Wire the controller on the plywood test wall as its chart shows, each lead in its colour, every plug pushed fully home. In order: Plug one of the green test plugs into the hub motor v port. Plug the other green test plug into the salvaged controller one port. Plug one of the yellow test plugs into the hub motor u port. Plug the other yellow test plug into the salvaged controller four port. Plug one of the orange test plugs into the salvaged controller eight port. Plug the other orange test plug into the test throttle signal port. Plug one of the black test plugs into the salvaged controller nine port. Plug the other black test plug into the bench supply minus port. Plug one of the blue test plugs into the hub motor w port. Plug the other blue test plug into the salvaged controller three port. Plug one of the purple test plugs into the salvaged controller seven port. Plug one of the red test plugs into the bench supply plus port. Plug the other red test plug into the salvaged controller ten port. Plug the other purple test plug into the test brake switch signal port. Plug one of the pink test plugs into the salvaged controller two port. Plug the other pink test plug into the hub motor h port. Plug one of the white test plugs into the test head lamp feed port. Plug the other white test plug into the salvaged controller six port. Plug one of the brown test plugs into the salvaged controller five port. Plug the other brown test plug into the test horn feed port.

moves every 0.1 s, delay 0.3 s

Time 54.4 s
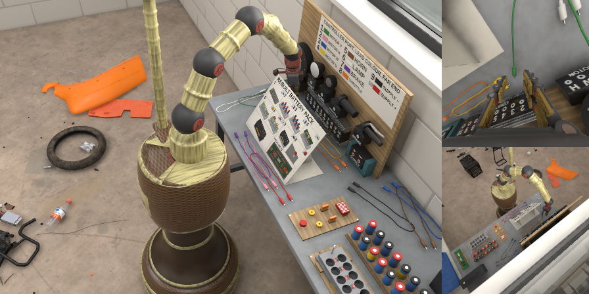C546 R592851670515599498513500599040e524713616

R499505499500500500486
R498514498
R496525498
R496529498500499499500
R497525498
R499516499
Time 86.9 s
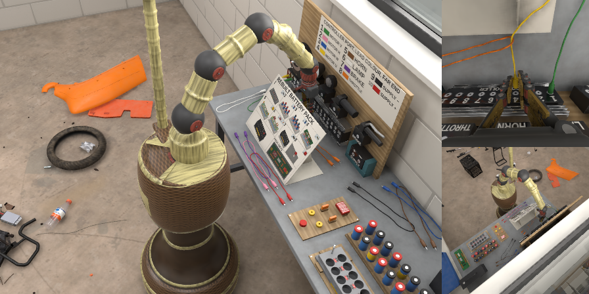C546 R608852651516598506463500593013e532713604

R509499502
R507499502
R507498502
R509496503
R512496504
R513496505
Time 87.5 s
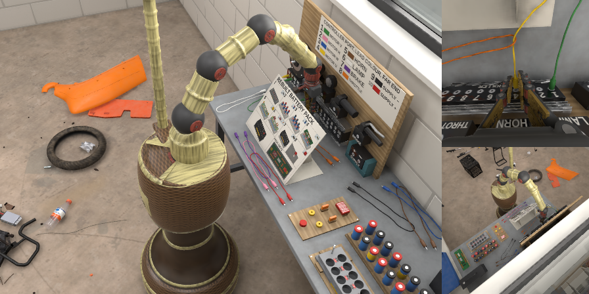C546 R611852653515599506464499593013e534715605

R512496504
hold
R504496501
R499497499501500497500
hold
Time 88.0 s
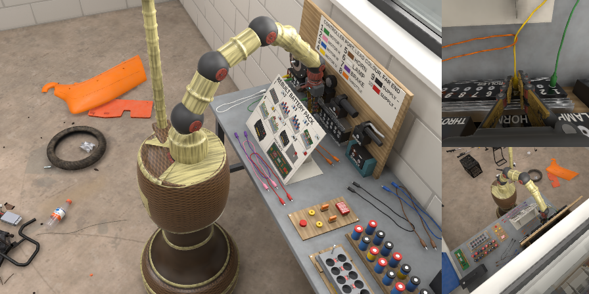C546 R613852653513599506463500593013e536717606

R499497499
hold
hold
R499497499501500499510
hold
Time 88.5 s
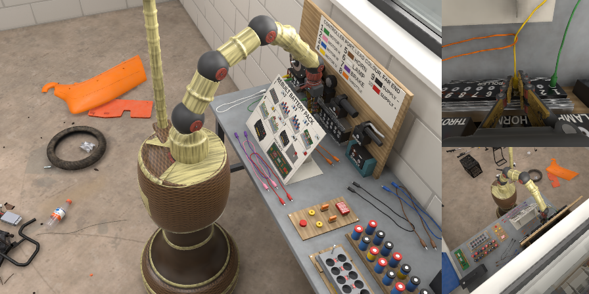C546 R613852653515599506463500593013e535716605

hold
R499497499500500500500
hold
R499499498
hold
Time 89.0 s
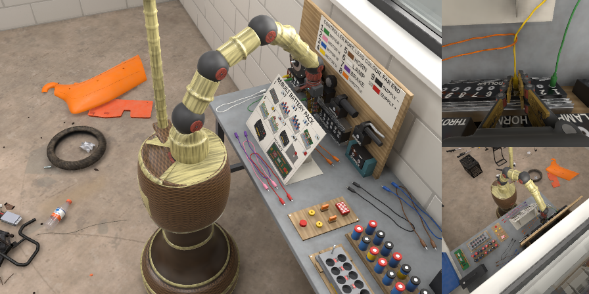C546 R613852654516598507463500593015e535716605

hold
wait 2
R497493498
R494486495
R492478488500504500500
R493474478500509500500
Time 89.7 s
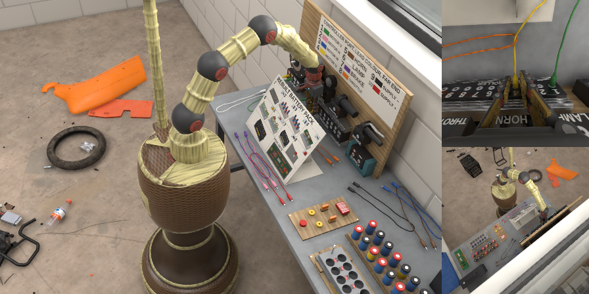C546 R613852653516599506463500593023e535716605

R502478466500517500500
R511487456500524500517
R517495451499527501500
R518497451499527501500
R518497451499528500500
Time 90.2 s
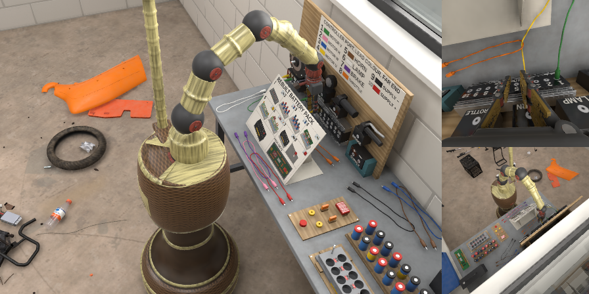C546 R612842643517598504480499598023e530708599

R517498451499528500500
R517500451499528500500
R517504452500528500500
R516508454500527500500
R515513455499527500500
